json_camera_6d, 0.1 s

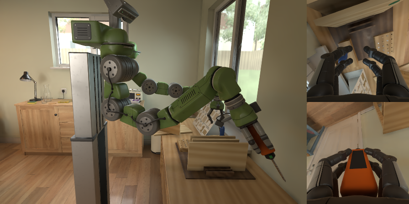R 349 139 569, 53 85 -2, 34 -19 92, 28, tips 18 -21 144, 18 23 145, -18 27 146, -18 -24 145. L 431 137 1237, -6 98 18, -96 -11 28, 26, tips 18 21 147, 18 -21 147, -18 -20 146, -18 21 147. Base. Camera 1362, 1 -98 -20
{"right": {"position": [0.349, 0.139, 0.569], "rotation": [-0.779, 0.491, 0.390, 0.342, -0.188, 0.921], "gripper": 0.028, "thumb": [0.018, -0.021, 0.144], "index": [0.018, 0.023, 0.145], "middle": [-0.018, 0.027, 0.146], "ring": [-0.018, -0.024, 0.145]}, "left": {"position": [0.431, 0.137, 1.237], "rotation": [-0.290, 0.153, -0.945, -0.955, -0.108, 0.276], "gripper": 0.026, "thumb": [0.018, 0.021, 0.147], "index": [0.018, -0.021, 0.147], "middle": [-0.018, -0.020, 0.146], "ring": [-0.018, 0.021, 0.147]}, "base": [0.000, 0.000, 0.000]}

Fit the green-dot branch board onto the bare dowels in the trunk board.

{"right": {"position": [0.349, 0.138, 0.569], "rotation": [-0.779, 0.491, 0.390, 0.342, -0.188, 0.921], "gripper": 0.014, "thumb": [0.018, 0.014, 0.125], "index": [0.023, -0.026, 0.113], "middle": [-0.013, -0.025, 0.115], "ring": [-0.013, 0.025, 0.114]}, "left": {"position": [0.434, 0.141, 1.223], "rotation": [-0.444, 0.134, -0.886, -0.894, -0.128, 0.429], "gripper": 0.026, "thumb": [0.018, 0.021, 0.147], "index": [0.018, -0.021, 0.147], "middle": [-0.018, -0.022, 0.146], "ring": [-0.018, 0.021, 0.146]}, "base": [0.000, 0.000, 0.000]}
